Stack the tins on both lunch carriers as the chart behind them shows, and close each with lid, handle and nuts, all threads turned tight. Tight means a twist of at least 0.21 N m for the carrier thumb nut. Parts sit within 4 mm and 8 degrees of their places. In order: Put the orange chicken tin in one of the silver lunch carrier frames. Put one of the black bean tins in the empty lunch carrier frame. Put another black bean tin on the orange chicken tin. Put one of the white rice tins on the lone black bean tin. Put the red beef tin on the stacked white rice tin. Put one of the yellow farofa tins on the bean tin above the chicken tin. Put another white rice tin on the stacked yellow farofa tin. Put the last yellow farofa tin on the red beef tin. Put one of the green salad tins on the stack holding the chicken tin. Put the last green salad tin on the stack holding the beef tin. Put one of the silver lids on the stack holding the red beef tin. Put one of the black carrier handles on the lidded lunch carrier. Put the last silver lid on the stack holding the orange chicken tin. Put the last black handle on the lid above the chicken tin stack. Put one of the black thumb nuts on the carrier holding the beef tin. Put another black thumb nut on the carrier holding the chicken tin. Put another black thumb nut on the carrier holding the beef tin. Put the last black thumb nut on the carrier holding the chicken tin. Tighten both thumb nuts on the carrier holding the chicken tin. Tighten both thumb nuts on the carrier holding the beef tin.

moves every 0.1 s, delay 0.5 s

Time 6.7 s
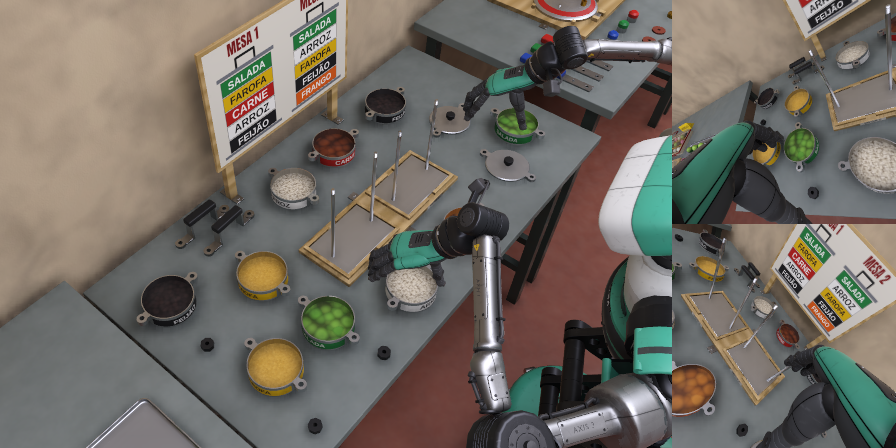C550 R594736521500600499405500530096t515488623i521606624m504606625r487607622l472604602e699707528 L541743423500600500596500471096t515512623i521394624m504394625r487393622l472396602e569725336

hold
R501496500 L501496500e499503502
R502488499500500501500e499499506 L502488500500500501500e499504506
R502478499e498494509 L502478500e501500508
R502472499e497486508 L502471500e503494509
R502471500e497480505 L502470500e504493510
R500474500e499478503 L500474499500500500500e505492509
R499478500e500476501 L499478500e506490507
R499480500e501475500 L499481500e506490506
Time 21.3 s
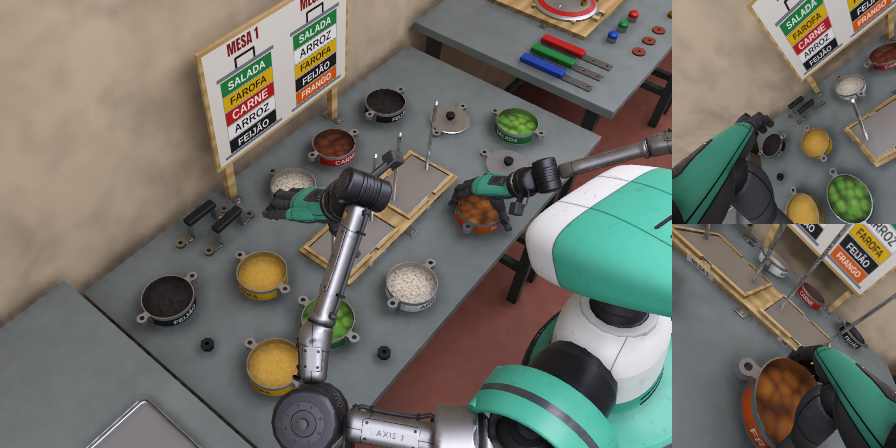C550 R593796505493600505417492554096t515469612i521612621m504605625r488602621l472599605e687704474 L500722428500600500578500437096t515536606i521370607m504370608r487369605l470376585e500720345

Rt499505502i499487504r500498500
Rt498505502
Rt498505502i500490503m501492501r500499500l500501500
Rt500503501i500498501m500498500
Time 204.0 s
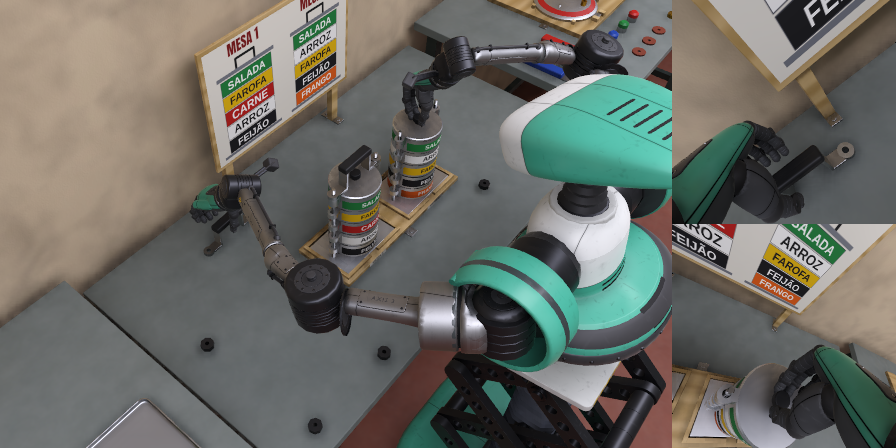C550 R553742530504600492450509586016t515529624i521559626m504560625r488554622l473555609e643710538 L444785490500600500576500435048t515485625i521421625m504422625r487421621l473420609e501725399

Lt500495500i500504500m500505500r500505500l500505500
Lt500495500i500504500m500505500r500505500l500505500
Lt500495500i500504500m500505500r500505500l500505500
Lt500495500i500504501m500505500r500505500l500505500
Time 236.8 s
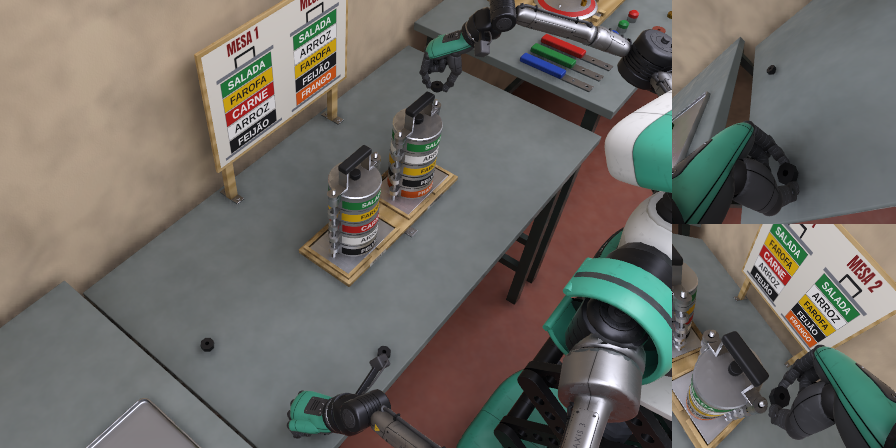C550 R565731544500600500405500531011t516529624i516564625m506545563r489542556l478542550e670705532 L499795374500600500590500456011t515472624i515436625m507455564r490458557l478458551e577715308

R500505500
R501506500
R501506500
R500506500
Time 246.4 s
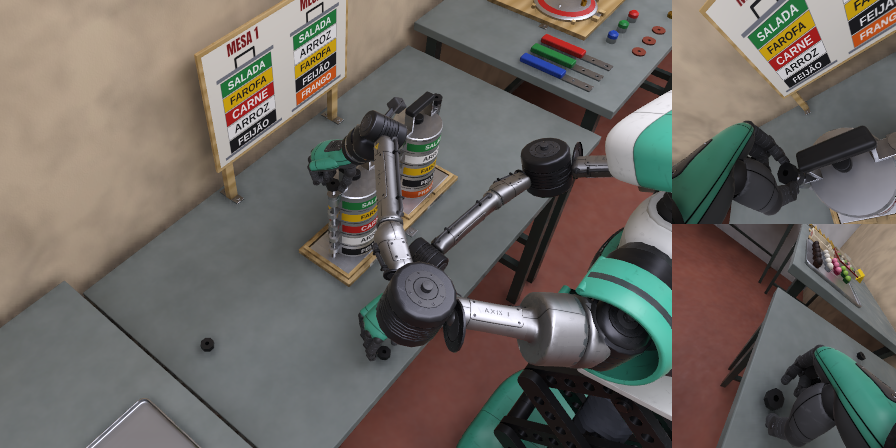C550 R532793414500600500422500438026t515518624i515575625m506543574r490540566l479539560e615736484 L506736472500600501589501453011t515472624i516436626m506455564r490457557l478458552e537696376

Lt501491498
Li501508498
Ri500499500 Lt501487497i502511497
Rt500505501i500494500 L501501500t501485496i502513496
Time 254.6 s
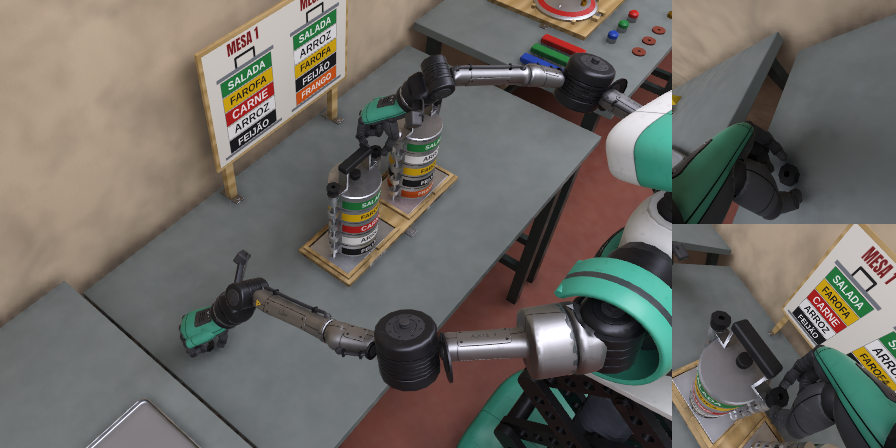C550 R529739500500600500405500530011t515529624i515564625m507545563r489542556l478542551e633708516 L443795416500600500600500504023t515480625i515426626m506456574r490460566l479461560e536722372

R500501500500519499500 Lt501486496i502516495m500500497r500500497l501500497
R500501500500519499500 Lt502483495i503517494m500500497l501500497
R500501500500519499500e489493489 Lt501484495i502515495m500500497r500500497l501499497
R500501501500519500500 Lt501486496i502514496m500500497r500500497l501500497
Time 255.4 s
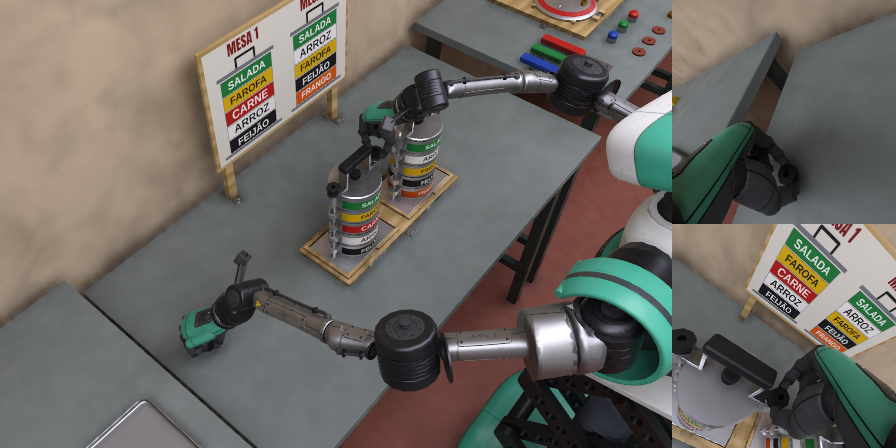C550 R529739500500600499428500569010t514529624i515564625m507545563r489542556l478542551e628706512 L443795416500600500600500503011t515472624i515437625m507456571r490460563l479461557e536722373

Lt501489497i502511496m500500497r499499498
Lt501490498i502511497l500499499
Lt501488497m500499498l500499499
Lt501484496i502515495r500499499
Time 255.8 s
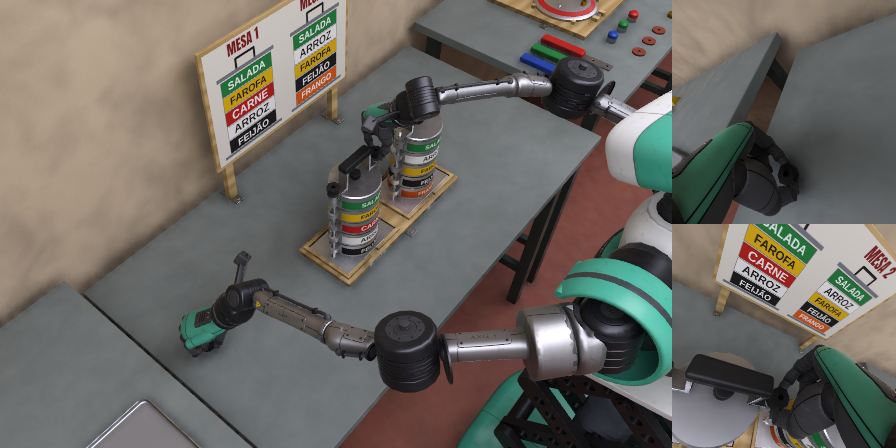C550 R529738500500600499448500585011t514529624i515564625m507545563r489542556l478542551e624704507 L443795416500600500600500503011t515472624i515437625m507456567r491460559l479460554e536722372

Rt501509498i501492498 L500495500l500499499
Rt499500500i500499500 L500486500t501485496i502515495r500498499
Rt500499500i500501500 L504475506500501501500t501486496i502514496
Rt500499500i500502500 L511465517500502500500t501487497i502513497
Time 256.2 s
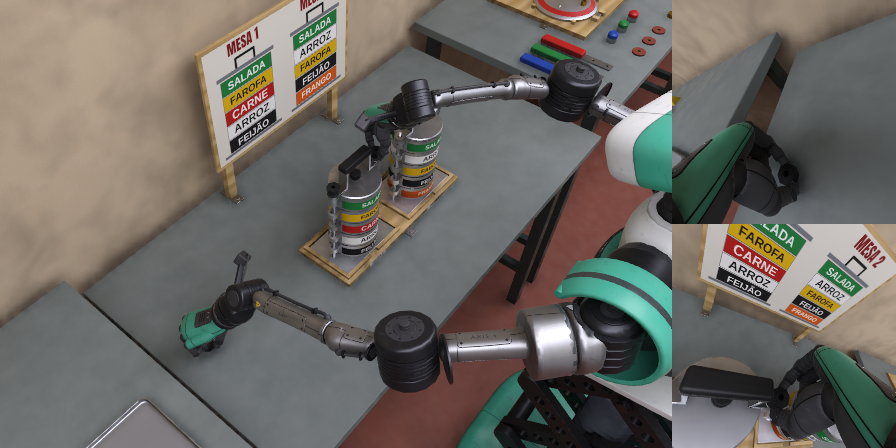C550 R529738500499600499455500589011t514529624i515564625m507545563r489542556l478542551e622704505 L443795416500600500600500503011t515473624i516437625m507456564r490459557l479459552e536722372

R501497500t500498500i500502500 L519462529499504500500e499479494
R501487501t500498500i500503500 L525463538499505500500t501489497i502512496e499479500
R507477500500498500500t501492500i500508500m500499504r500500503l501498503 L528466543500506500500t501491498i502509497
R519470499501496500500m500500506r500499504l500499503 L529466546500506499500t501494499i501507498
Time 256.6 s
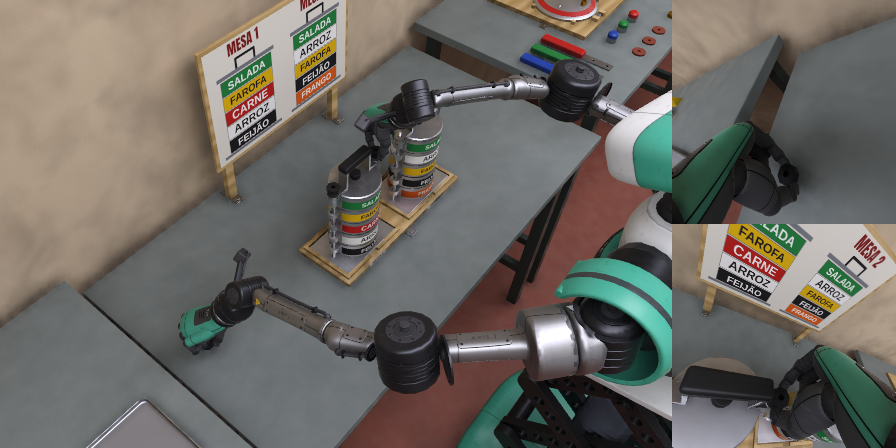C550 R529738500499600500455500589012t513527624i515565625m507545563r489542556l478542551e622704505 L443792416500600500600500503012t515472624i515437625m507455563r490458556l478458551e536721371

R535473498501494500500t501495500m500500506r501497504l501498505 L530466546500506499500t501494499i501506499m500500501r500500501l501500501
R550478498500492500500t501498500i500502500m500500506r500499505e537494535 L531466546500506500500t501492498i501507498m500500502
R560486498500490499500m500499505r500500504l500500503e545498538 L530466546500506500500e500485518
R564488498500490499500r500501503l500500503e548500535 L530466546500506500500t500494499i500507498l500501501e501484522
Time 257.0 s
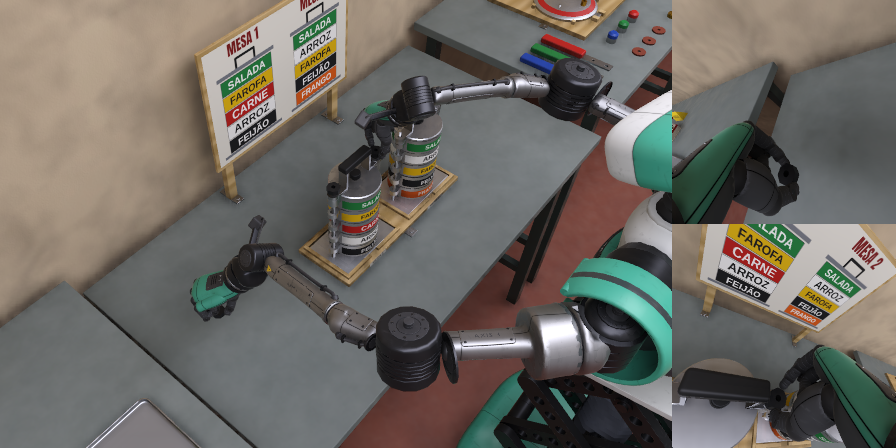C550 R529736500499600499455500589016t513525624i515568625m507545563r489542556l478542551e622703505 L451778428499600499600501498012t515473624i515437625m507455563r490457556l478458551e535714369

R564489497500489499500r500500502l500500502e549502530 L529466545500506499500t501492498i501508498r500500501e502485525
R564488497500489499500r500500502e553493526 L529466545500506500500t501489498i502511497r499500500e504486526
R564490496500489499500m500500501l501500501e556492521 L529468545500506500500i502511497m500500499r500500499l500499499e505486528
R563489497499490499500r500500501e557494517 L529466545500506500500
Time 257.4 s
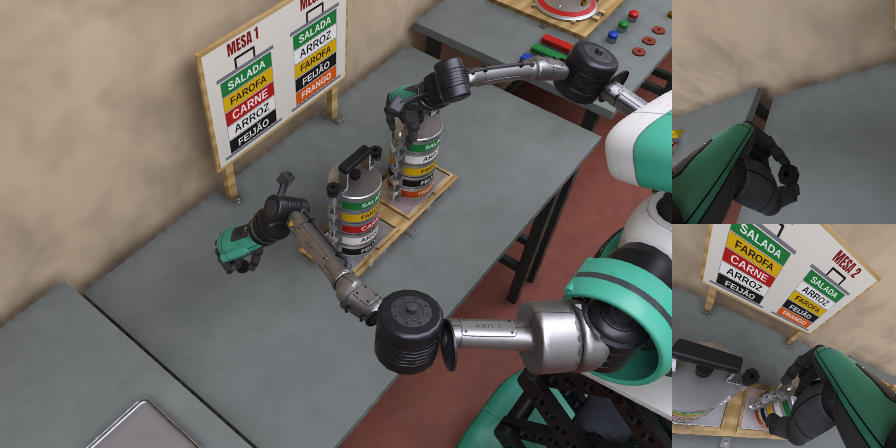C550 R544726499499600500447499585025t514519624i515575625m507544571r490540562l479540556e631699513 L462764447499600500599501490012t515473624i516436626m507455564r490457557l479458552e535709373

R560490497499490499500l501499501 L530466545500506500500t501491498i501510497r500499499
R554491497500491499500 L532467545500506500500t501492498i501509498m500500499
R542494497500493498500 L534471544500506500500t501493498i501507498
R528495498500495498500 L538473542500506500500t500494498m500500501r500501501l501501501
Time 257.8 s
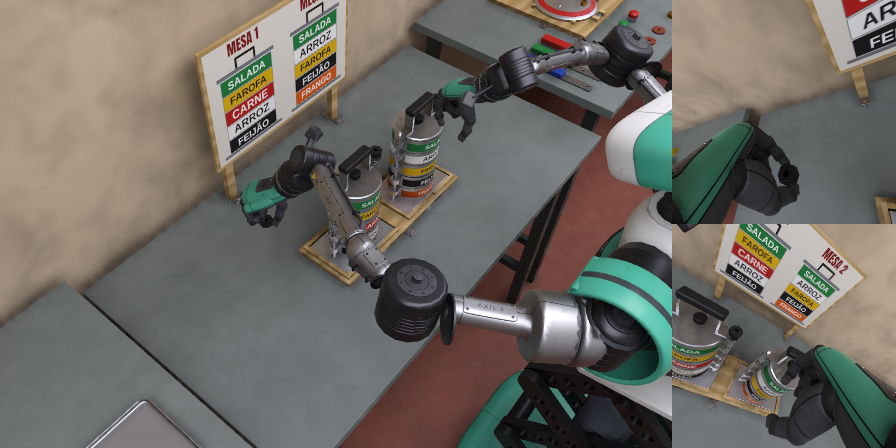C550 R569722498499600501435499576026t515518624i515575625m507543574r490541565l478540559e651699526 L474751465499600500598500481012t515473624i516436625m507455565r490458558l478459552e536703382

R515497499 L542478540500506500500t500495499i500506499m500500502e515488527
L546481537501506500500t501492498i501507498r500501502l501501502e514488524
L551485533500507500500t501488498i501511497r500500501l500500501e513490521
L555490530500507500500t501489498m499500499r500499499l500500499e512493518
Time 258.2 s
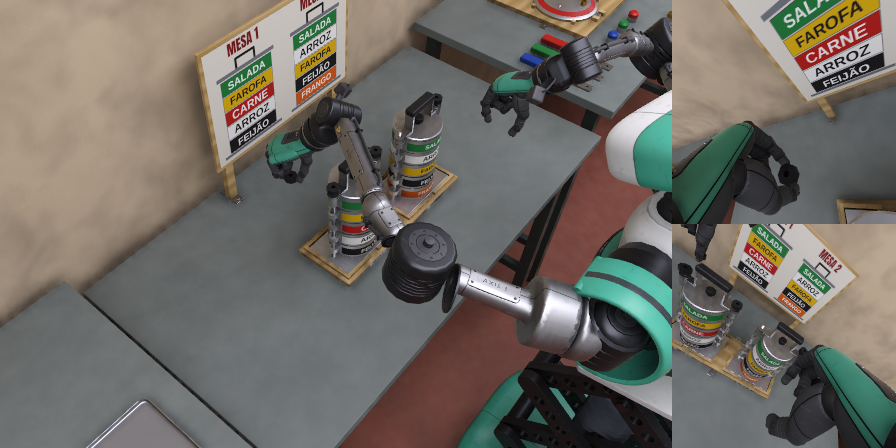C550 R592718497498600501426498567026t515518624i515575625m507543574r490540566l479539560e672698531 L486738483499600500596500473012t515473625i515436626m507455563r490457556l478458551e539697395

L557495527500506500500t501490498i501510497l500499498e512494517
R501499500 L557496524500506499500t501492498i502509498r500499498e512494515
L554499521500506499500t500494498i501507498e512495516
L548500517500505500500i501506499m500500501r500501501l501501501
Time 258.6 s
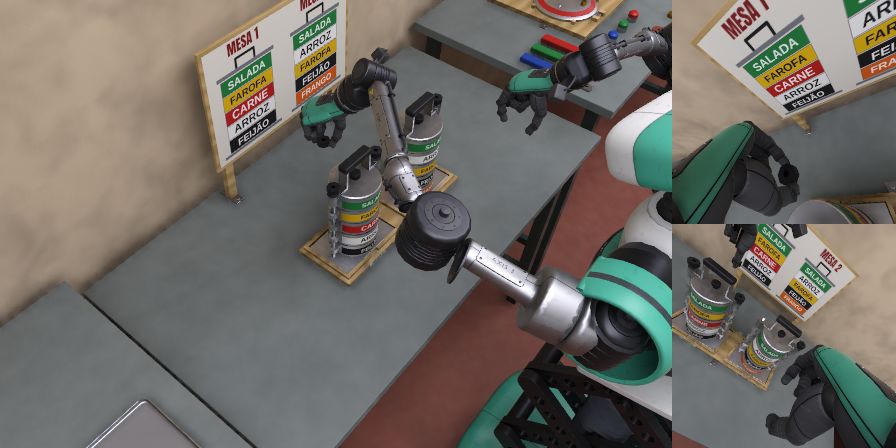C550 R597717497500600500424500565026t515518624i515575625m507543574r490540566l479539560e679699532 L503729499499600500594501465012t515473624i515437626m507455565r490458558l479459553e545693406

L535502513500503500500t500495499i500505499m500500502r500501502l501501502
L521504508t501492499i501507498r500501502
L509506503500501499500t501491498i501509497
L503505500t501493499i501508498m500500499r500500499
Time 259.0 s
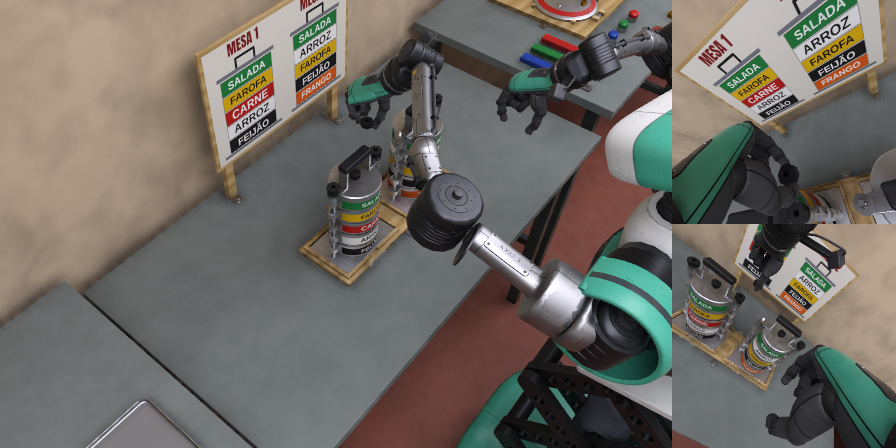C550 R597717497500600500424500565026t515518624i515575625m507543574r490540566l479539560e679699532 L526727510500600500590500457012t515473625i516437626m506455564r490457557l478458551e550690413

L500504499i501507498
Lt501492498i501508498l500500499
Lt501493498i501507498
Lm500500501
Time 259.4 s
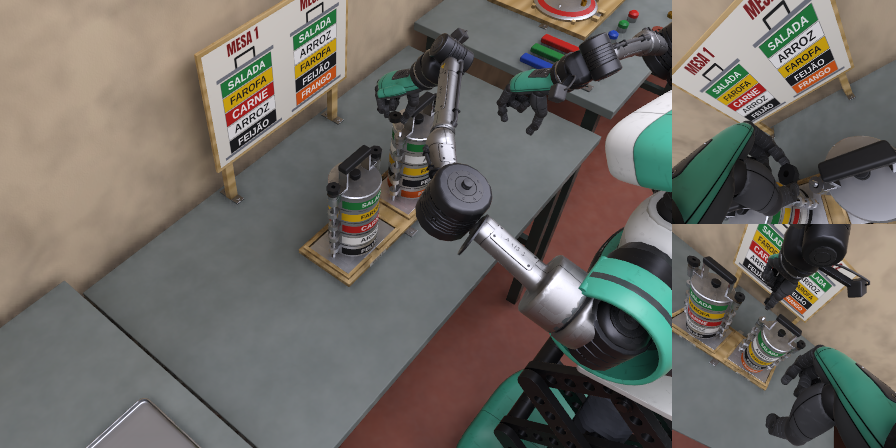C550 R598717497500600500424500565026t515518624i515575625m507543574r490540566l479539560e679699532 L539728515500600500589500454012t515473624i515436626m506456565r490458558l479459553e554689418

hold
L500500500t500489498i501510497
L502501501t501487497i502513496m500500499r499499499l500499500
L503503501t501486497l500499499
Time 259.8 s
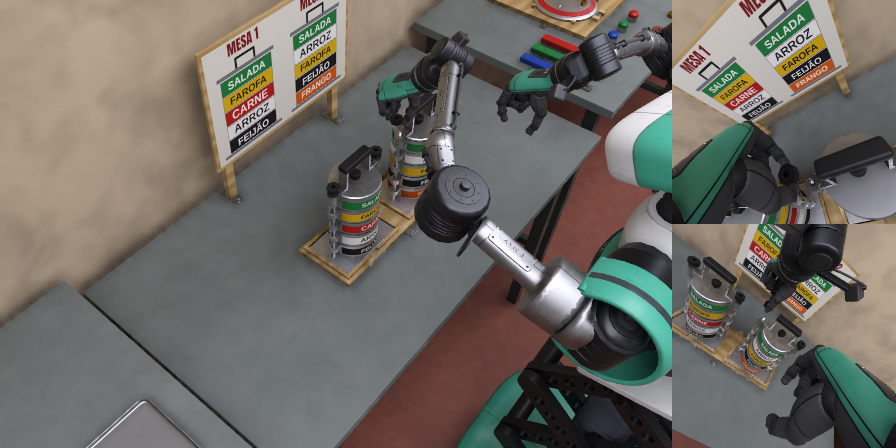C550 R597717497500600500424500565026t515518624i515575625m507543574r490540566l479539560e679699532 L539729515500600500588500453012t515473624i515437625m506456564r490458558l479459552e553690418

L504504501t501488497m500499498
L504505501i502512497
L504505502t501490498i502511497
L504505502t501491498i501510497r500499499
L504504502t501492498i501509497
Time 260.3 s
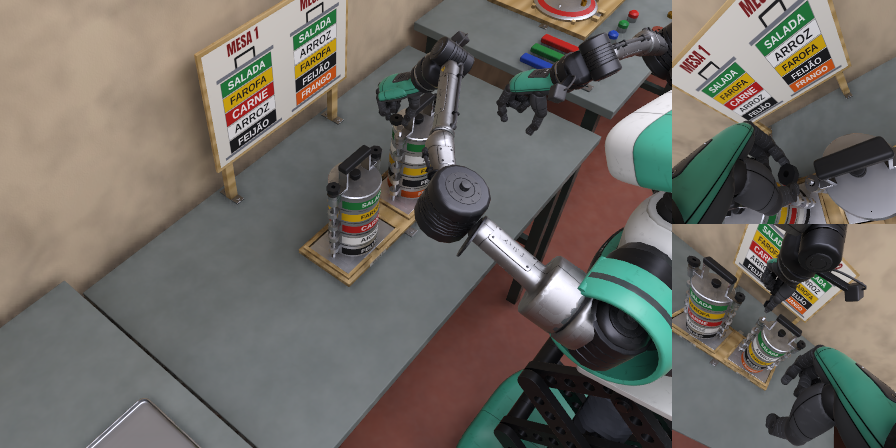C550 R597717497500600500424500565026t515518624i515575625m507543574r490540566l479539560e679699532 L539730515500600500588500453012t515473624i515437625m506456565r490458557l478459552e553690418

L503504501t501493498i501507498r501500500
L502504500t501494499m500501501r500501501l501500501
L500505500t501490498i501508498
L500505500t501487497i501511497
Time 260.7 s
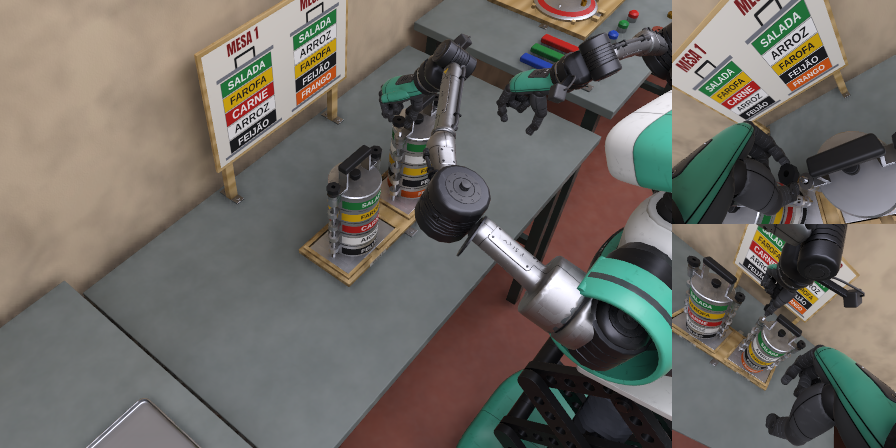C550 R597717497500600500424500565026t515518624i515575625m507543574r490540566l479539560e679699532 L541732515500600500588500453012t515473624i516437626m506455563r489457557l478458551e554691419

L500505500r500499499l500500499
L500505500t500489498m500499499
L500506500t500491498i501510497
L500506499t500492498
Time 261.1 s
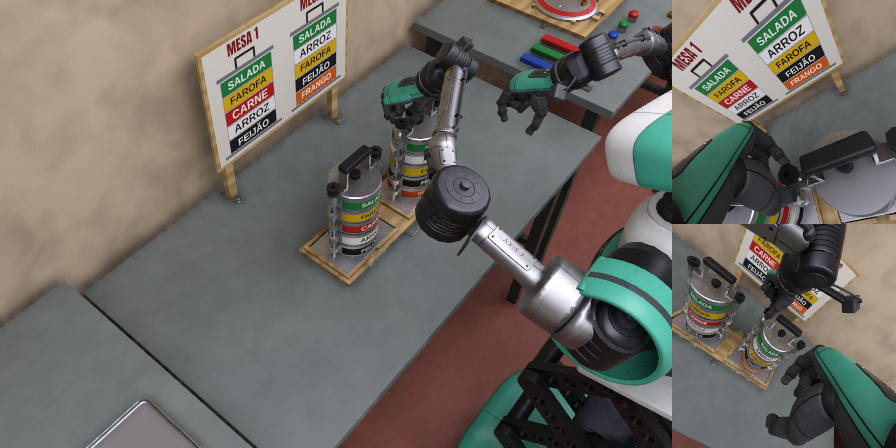C550 R597717497500600500424500565026t515518624i515575625m507543574r490540566l479539560e679699532 L542734516500600500588500453013t515473624i516437625m506455563r490457556l478458551e554692419

L500504499t500493498i501508498
Lt501494498i501507498m500501501r500501501l500500501
Lm500501502
Lt501491498i501509498
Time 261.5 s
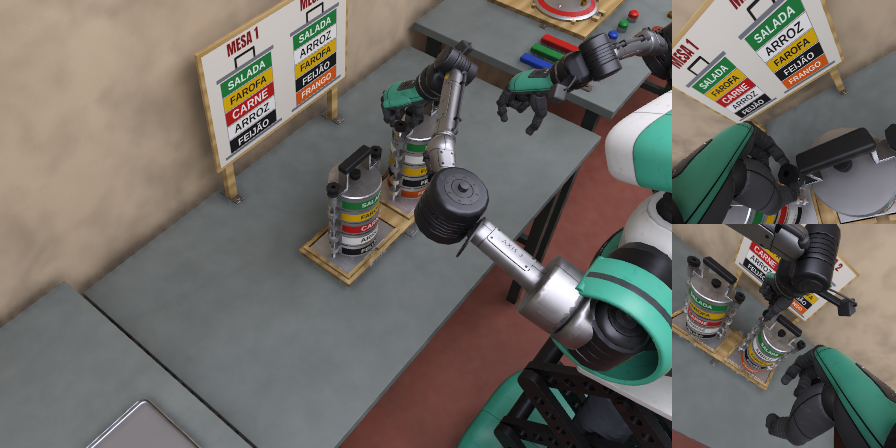C550 R597717497500600500424500565026t515518624i515575625m507543574r490540566l479539560e679699532 L542736516500600500588500453012t515473624i515437625m506455564r490457556l478458551e553693419

Lt501486497i502512497l501500500
Lt502482495i503517494m500499499r500499499
L501501500t501484496i503516495
L501502500500501500500t501488497i502514496l500500499
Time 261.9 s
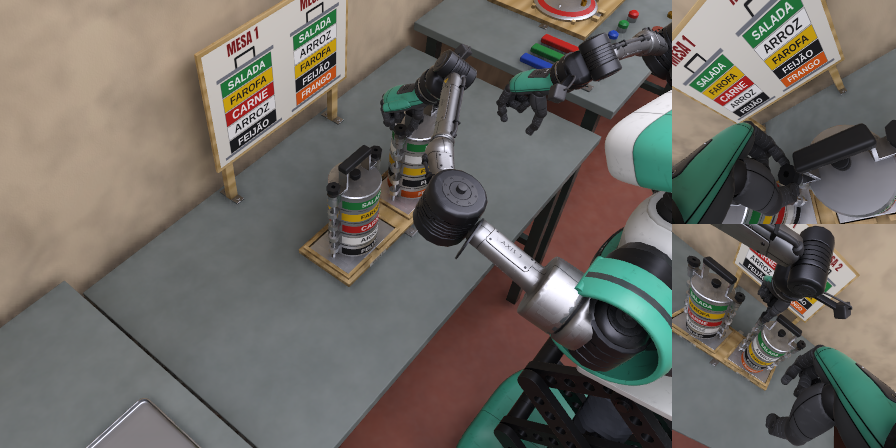C550 R597717497500600500424500565026t515518624i515575625m507543574r490540566l479539560e679699532 L542738516500600500588500453013t515473624i515437625m506455563r490457556l478458551e553694419

L500502500500507500500t500489497i501512496m500500499e497497495
L500500500500514500500t501491498i501511497
L501499500500518500500t501492498i501509497
L501500500500519500500i501508498
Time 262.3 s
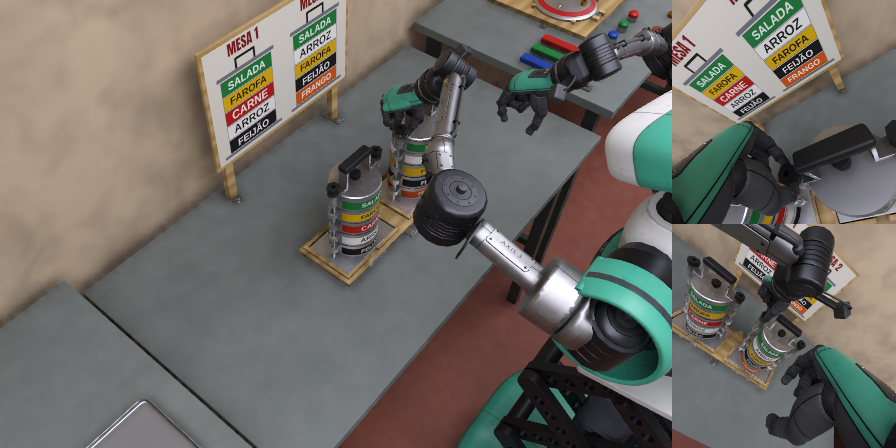C550 R597717497500600500424500565026t515518624i515575625m507543574r490540566l479539560e679699532 L542738516500600500588500453011t515472624i515437626m506456564r490458557l478458552e553694419

L501499500500519500500
L501499500500519500500t500490498i501510497
L501499500501519500500i502511497
L501499500501519499500
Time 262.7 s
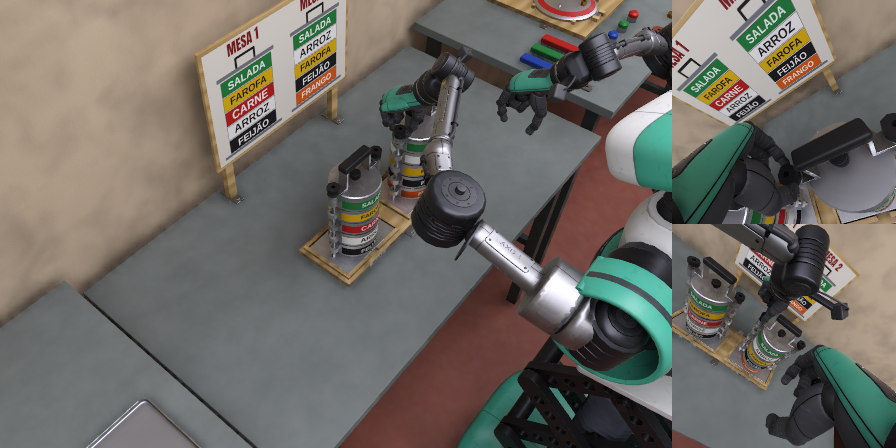C550 R597717497500600500424500565026t515518624i515575625m507543574r490540566l479539560e679699532 L542738516500600500584500445012t515473624i515437625m506455563r490457556l478458551e552693417

L500499500500519499500t500491498i501510497
L500499500500519500500
L501499500500519500500t500492498i501509497
L501499500500517500500i501508498e497504495
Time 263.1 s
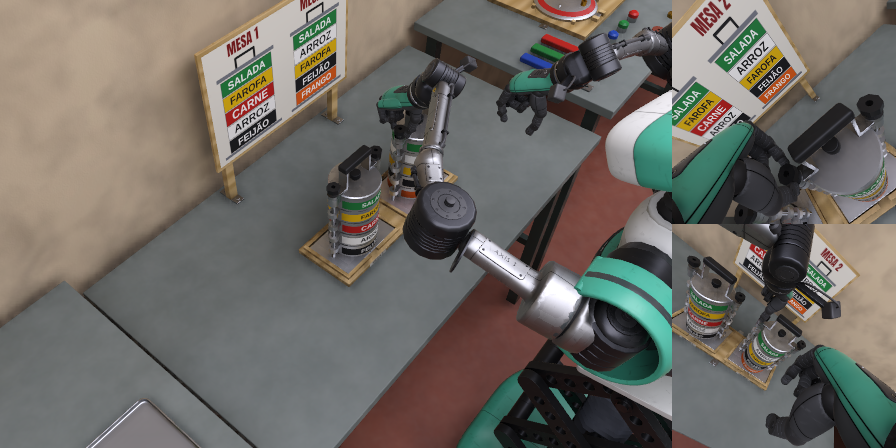C550 R597717497500600500424500565026t515518624i515575625m507543574r490540566l479539560e679699532 L542738516499600499567500425012t515473624i515437625m506455563r490457556l478458551e548695413

L500499500500511500500m500500501
Lt501489498i502510498
Li502510497
Lt500491498
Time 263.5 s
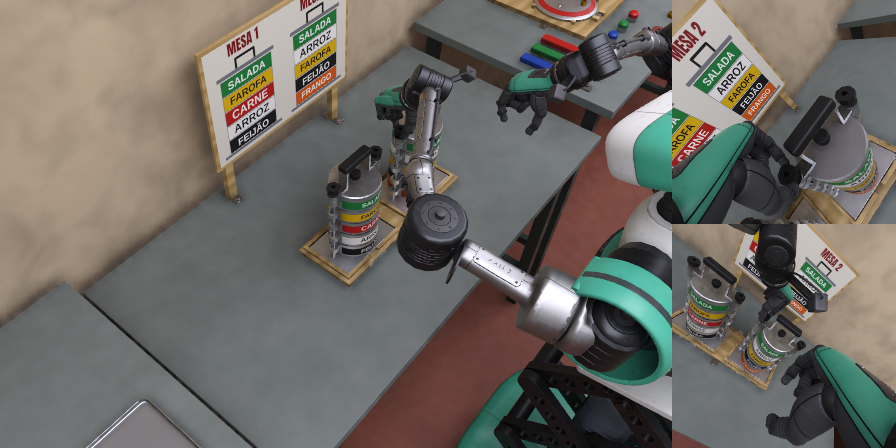C550 R597717497500600500424500565026t515518624i515575625m507543574r490540566l479539560e679699532 L542738516500600500545500410012t515473624i515437625m506455563r490457556l478458551e546698410

Lt500493498i501507498
R497500504499499501500t500499500i500501500 Lt500496499i500504499
R492499511498498502500 Lt500499500i500500501
R484499524496497503500i500501500 Lt500501500i500499500
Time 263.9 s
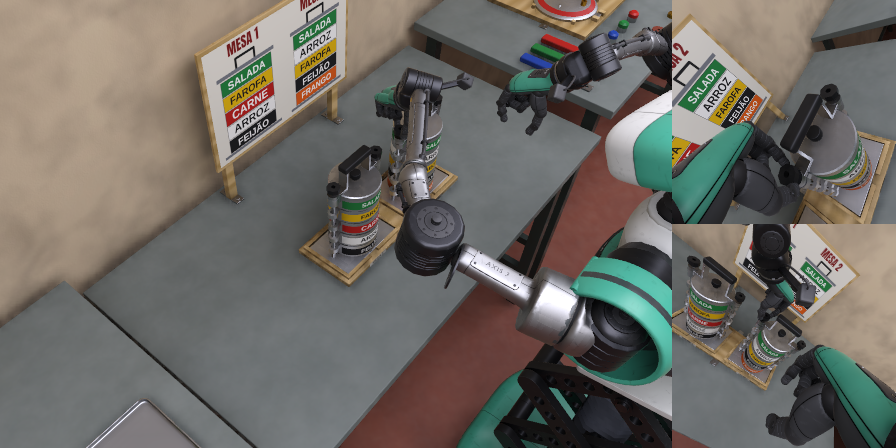C550 R597717497500600500424500565026t515518624i515575625m507543574r490540566l479539560e679699532 L542738516499600500529500404012t515473624i515437625m506455563r490457556l478458551e545699409

R475499538494496505500 Lt500501500i500499500
R468501549493494506500 L500499500500499499500t500502500i500498499
R465503554492494506500 L500497500501497497500t500503500i500497500
R464506554491493507500e497511501 L499494499503493493500t500507500i500491500m500500502r500502503l500501503
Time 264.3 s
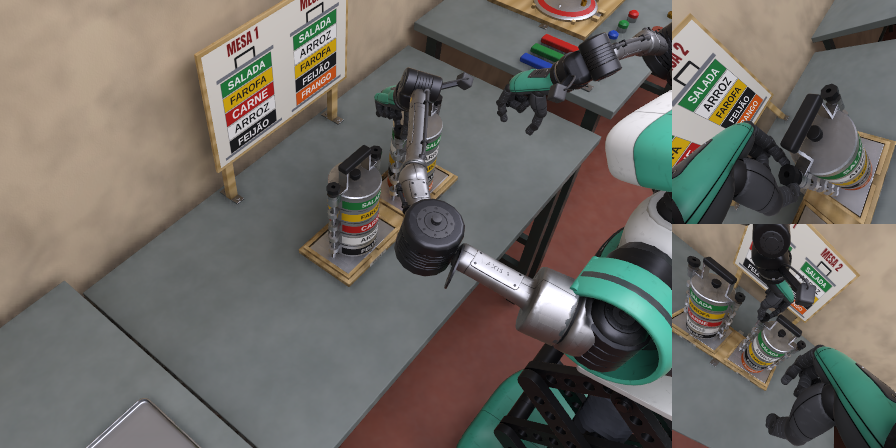C550 R597717497500600500423500564026t515518624i515575625m507543574r490540566l479539560e680699532 L542738516499600500530500404013t515474625i516437625m506455563r490457556l478458551e545699409

R463511553491493507500e493511501 L498490498504488489500i500491500m500501507r500503504
R465517551491494507500e489513501 L497489497506485486500m500502508r500502507l501502506
R467525549491494507500e485516500 L498490497507483485500m500501507
R473533540492495506500e486517500 L498498497508484486500r500500504l500500503
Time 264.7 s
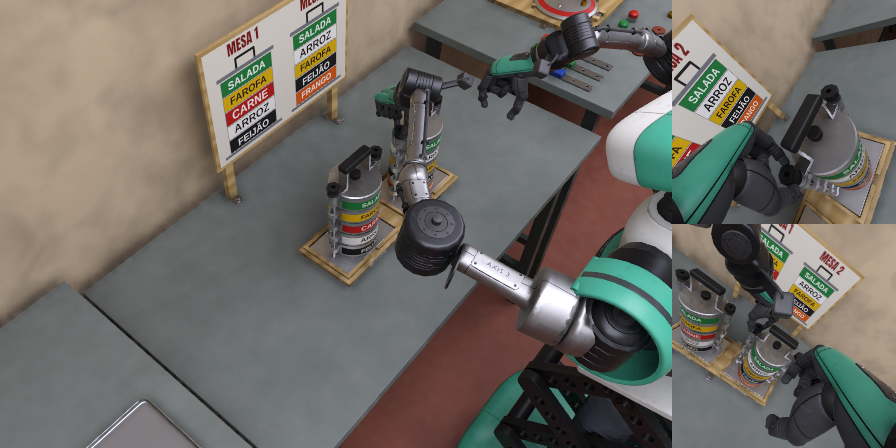C550 R588717510495600492420500560027t515518624i515576625m507543574r490540566l479539560e682703532 L542738516500600500530500405016t515475625i515435626m506455564r490457556l478458551e545699409

R481538527495496505500 L499505498507486489500m500500502l500500502
R490536514497498503500 L499513498505490492500r500500502l500500502
R496526505 L500512498503495496500t500499500
R499514501 L500509499501498498500
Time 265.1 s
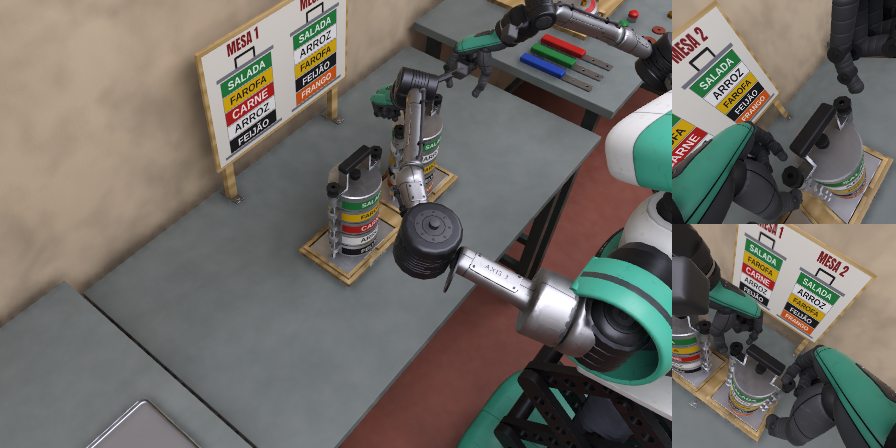C550 R573721531488597479415501552027t515518624i515576625m507543574r490540566l479539560e679708533 L542734516513599506543500410026t515482625i515425626m506456570r490460561l478460555e544700407

R500506499
L501501500500500500500
hold
hold
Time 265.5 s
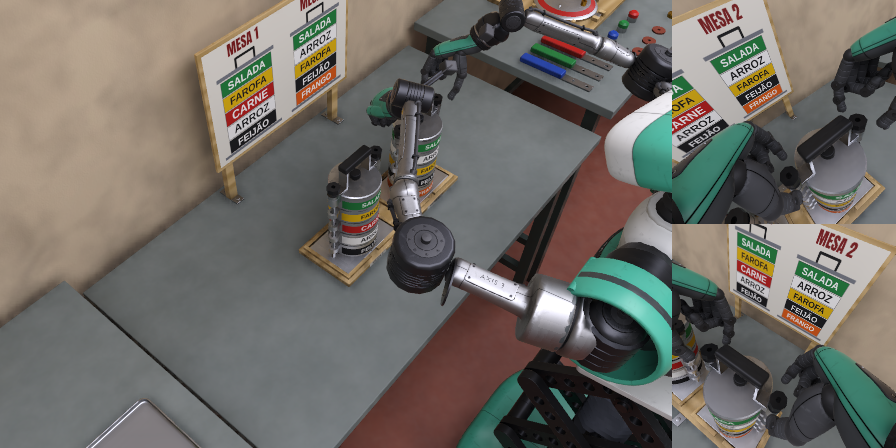C550 R565735543484594470412500547027t515518624i515576625m507543574r490540566l479539560e675715533 L542736516526595519560500420027t515482625i515425626m506457574r490460565l478461558e541703402

R507500488t500503500i500498500 L498500513t500496500i500503500
R512500479t500505500i500496500 L497500523t500497500i500502500
R508500488t500505500i500496500 L499500514t500491499i500508499m500500499r500500499l501500499
R500500505t500501500i500497500 L498499496t501482496i501513497m500500497r500500497l501500497
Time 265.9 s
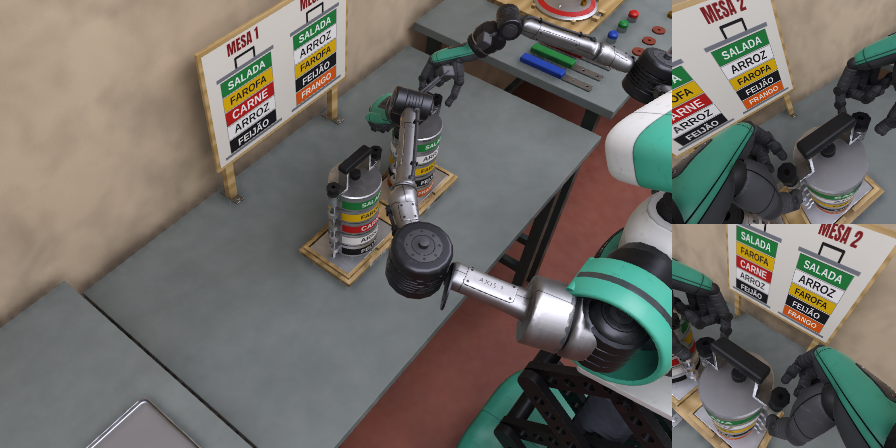C550 R565739543484594470412500547027t515518624i515576625m507543574r490540566l479539560e676716532 L542738515527594521561500421026t515482625i515425626m506457574r490460566l478461559e540704401

R499500514t501505499i501490499m500500498r500500499l500500499 L493500487t501478495i502516496m500500497e494497486
R505500515t501511497i501486497m500500497r500500497l500500497 L487499488i501510497m500500497r500500497l501500497
R512501512t501515496i501481496m500500497l501500497 L482498494t495503501i499491503m500500502r500500502l500500502
R514501510t501511497i501481496m500500497r500500497 L481498496t492504501i498487504r500500502l500500502
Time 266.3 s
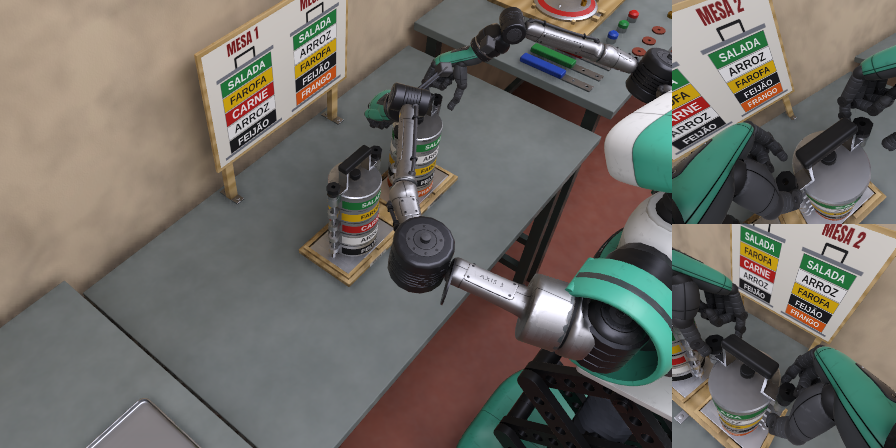C550 R567739539483594470412499547025t515520624i515577625m507543574r490540566l479539560e679717532 L541739520527594521561500421027t515483625i515427626m506457574r490460566l478461559e542704406

R494501513500500499500t501508499i502479496m500500497r500500497l501501497 L496498483t491500500
R471500516t501505499i503482496m500500497 L514500470t491491499i499497500m500499502r500500502l500500502
R472499506t499486504i499509503m500500502r500499503l500500503 L517500480t497493499
R489499492t500485504i498514504l499501504 L509500501t501497499i500501499
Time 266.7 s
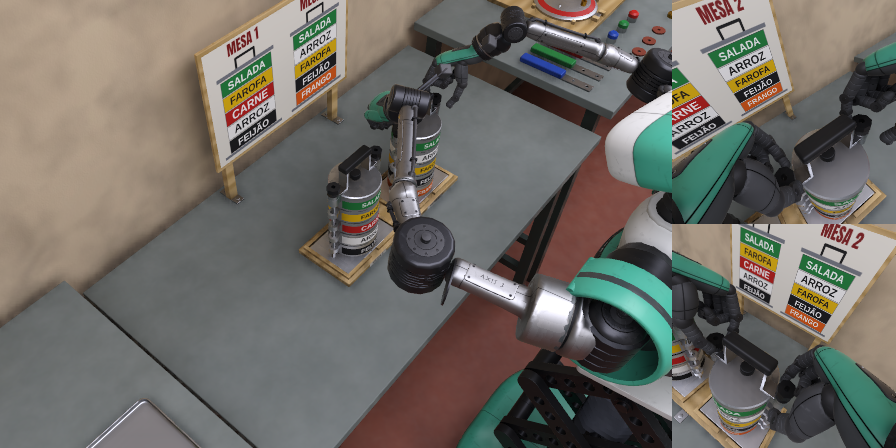C550 R567739542483594470411499546018t515527623i516576626m507543573r490540565l479539558e679717532 L540739518527594521561500421010t522474624i517441622m507457570r490460563l479461556e541704403

R499500484t502483503l500500503e503497501 L509500513t503499500i501505499
R496501483t506485503m500500502r500500502l500500502 L514499511i501504500e504497510
R488502484t508485503m499500502r500501501 L515499503i500501500e502495504
R485503484t510487502m499500502r500501501 L511499499
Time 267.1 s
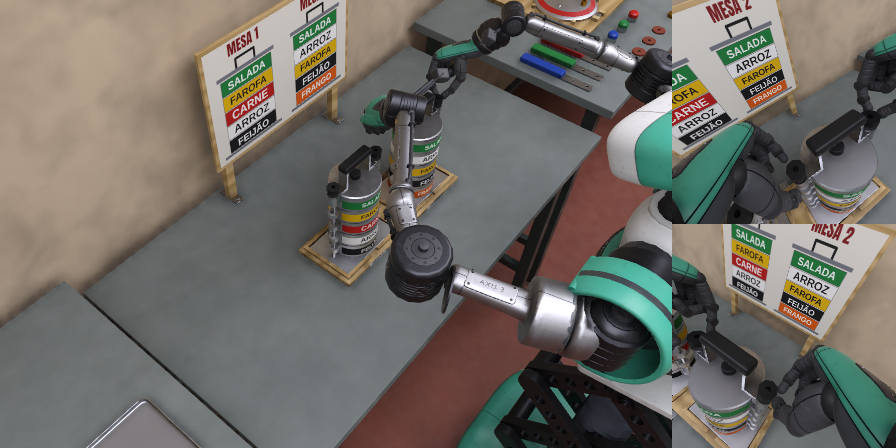C550 R566739548484594470412500547000t515537621i517556622m507543569r490540561l479540555e675717532 L540739512526594521562500421022t513479625i515429626m507457573r490460565l479461558e539704397

R504505478 L494500512
R525505475t515493502 L479499527
R525503487t517496502 L481499518
R509501503t513499501 L491499498
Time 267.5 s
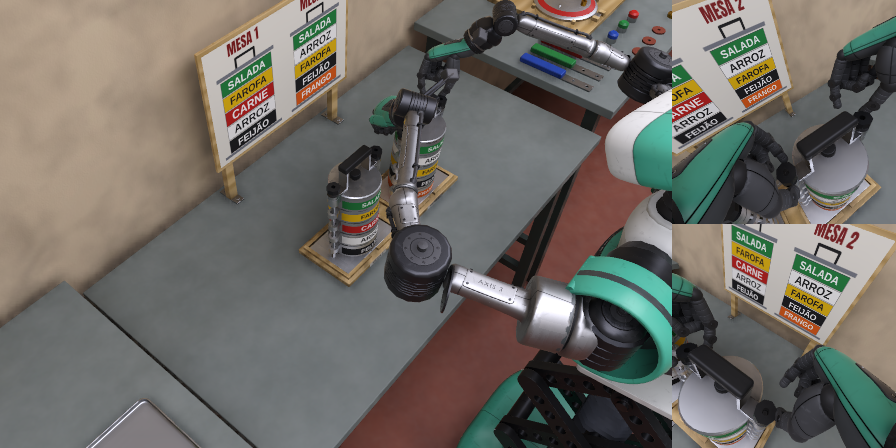C550 R563738546483594470412499547014t508527623i515570626m507543572r490539565l479540559e673716532 L544739514527594521561500421019t515477624i515430625m507456574r490460566l479461560e540704400

R501498513t499506499i500495499 L491499485t497498499
R504499514t493507499i499494499 L486499486t496498499
R512499511i499494498 L483499493t495497499
R513499510 L484499497t494493499
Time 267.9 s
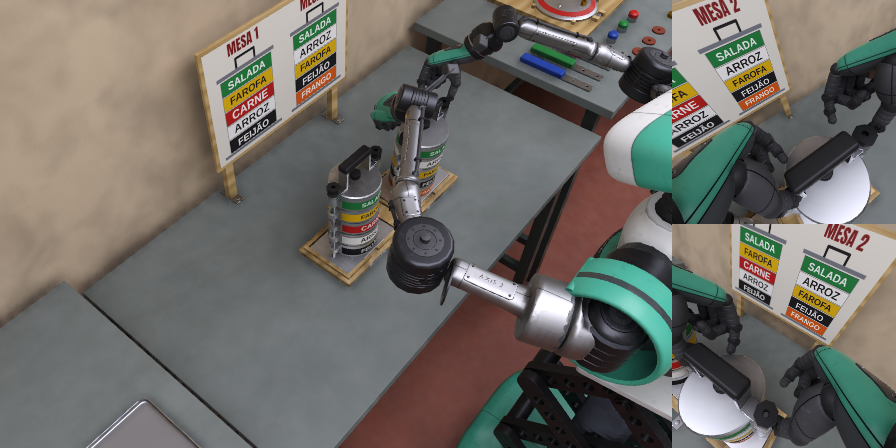C550 R565739540484594470411500546024t510518624i515570626m506543574r490540566l479539560e676716533 L543739519527594521561500421022t514480625i515430625m507456574r490460566l479461560e542704405

R493500514t499502500i500491498 L501500485t495490499e494497484
R472500518i501490499 L518500472t498489498e490496470
R474500507i501496500m500501501 L519500480t501495499e494496481
R490499493i500501501 L509500500t502501500
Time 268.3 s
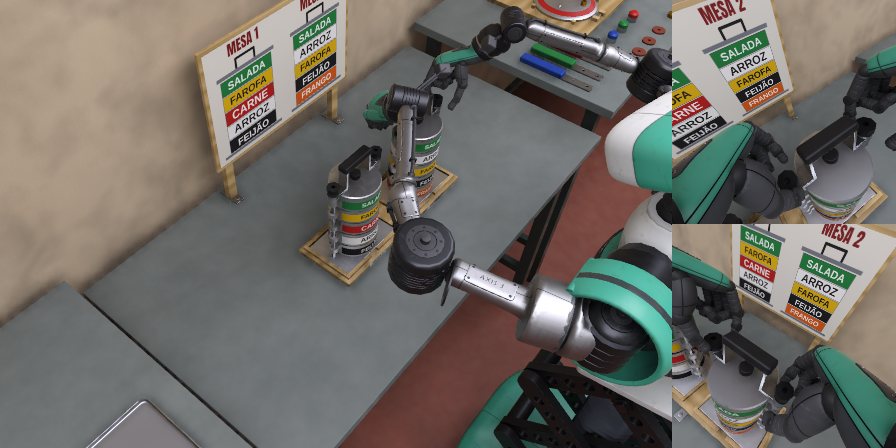C550 R567739542484594470411500546023t518520625i515574626m506543574r490540566l479539560e678717532 L540739517527594521561500421024t519481625i515430625m507456574r490460566l479461560e541704403

R499500485i500503501 L509500513t502503501
R496501485t506503500 L514500513t502503501i501504500
R488501487t508503500 L517500505i501505500
R486500489t509505500 L514500498i501507499
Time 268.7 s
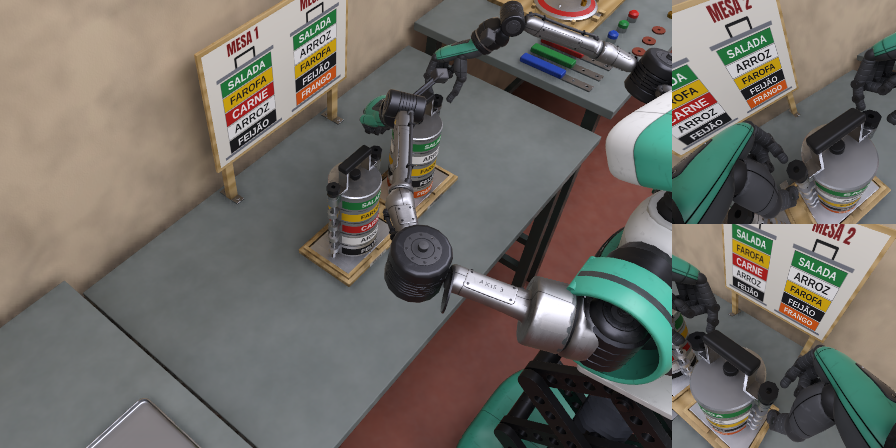C550 R565739548484594469412500547017t515523625i515568625m506543573r490540566l479539560e675716532 L540739512526594521561500421017t512475624i515430625m507456574r490460566l479461560e539704397

R505499484t508509499 L497500499
R526499481t505511499 L481500505i501506499
R526499492t500505499 L481500505i500505499
R510499506t497499500
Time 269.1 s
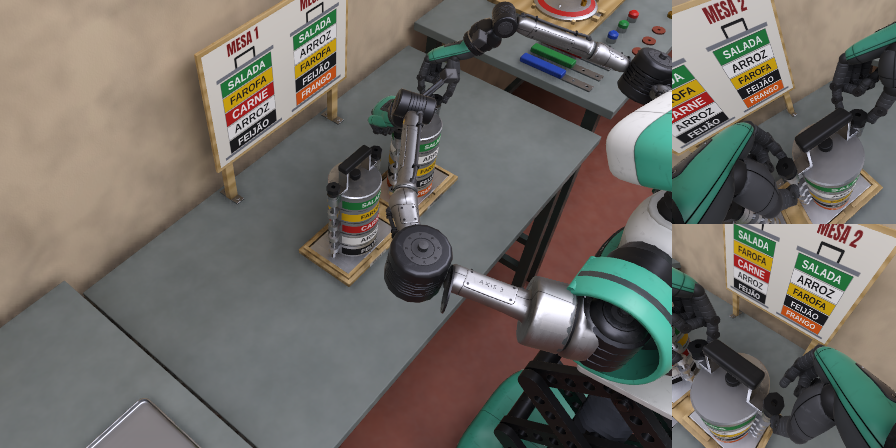C550 R563739545484594470412500547022t510520625i515570626m506544574r490540566l479539560e673716532 L543738514526594521562500421020t514476624i514426626m507456574r490460566l479461560e540703400

R502500515 Li499500500
R505500516t498497500i499496499e502495501 L499500500
R513500513e509495501 Li500499500
R514500510i499494498 Li500498500
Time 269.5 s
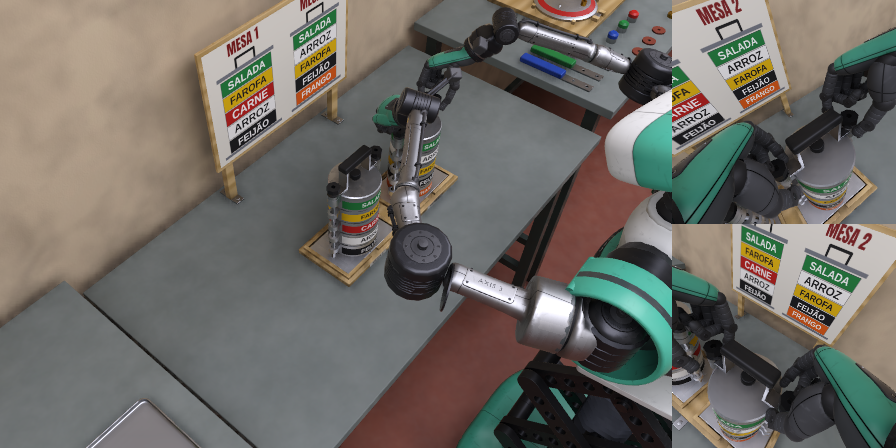C550 R565739539484594470412500547017t518525624i515570626m506544574r490540566l479539560e676717532 L544739515527594521561500421019t515477624i516431625m507456574r490460566l479461560e540704401

R494500513
R473499517i500492498
R474499508i500497500
R490500494i500501501
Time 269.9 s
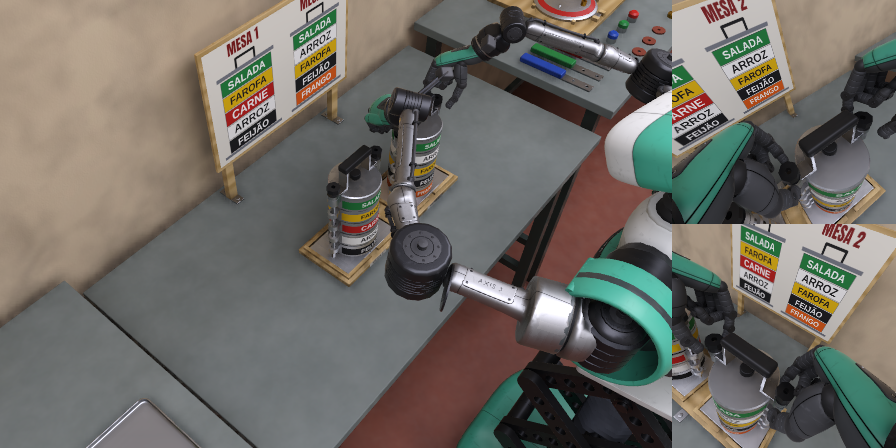C550 R567739542484594470411500546020t516524624i516574626m506544574r490540566l479539560e678716532 L541739515527594521561500421018t515477624i515432625m507456574r490460566l479461560e540704401

R498500485t501504500
R497501484t504505500
R500501489t506505500
R506501494t507507500 L498500499
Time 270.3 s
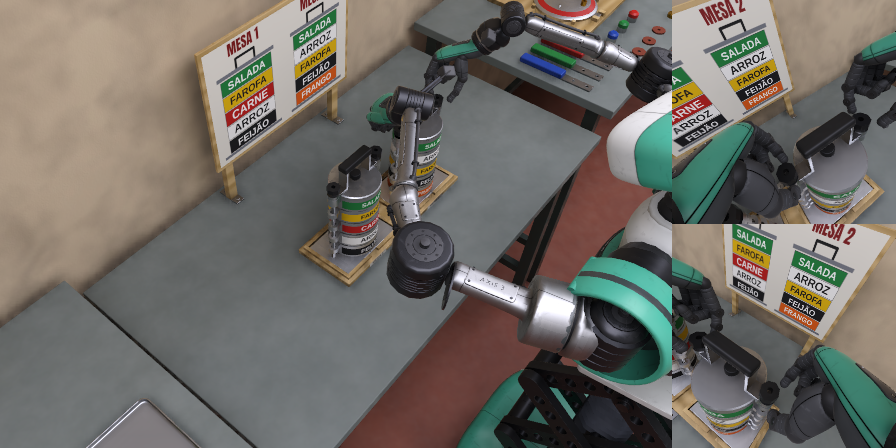C550 R566739548484594470412500547018t516523624i515569624m506544574r490540566l479539560e675716532 L542738516527594521561500421019t515477624i515430625m507456574r490460566l479461560e540704401

R507500499t505507500
Rt503505500
hold
hold
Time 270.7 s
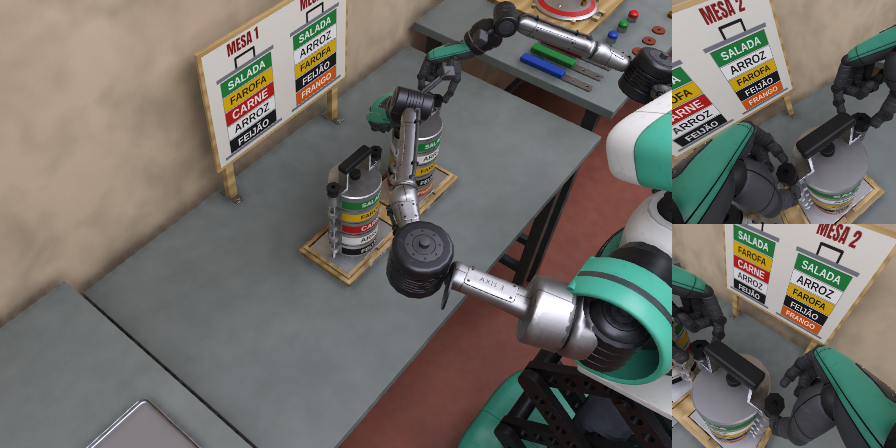C550 R563739545484594470412500547023t511519624i515570625m506544574r490540566l479539560e673716532 L542739516527594521561500421019t515477624i515430625m507456574r490460566l479461560e540704401

Rt500501500
R503500494 L500500507
R510501483t499500500 L499500520
R511501483t499499500 L499500520e509497519
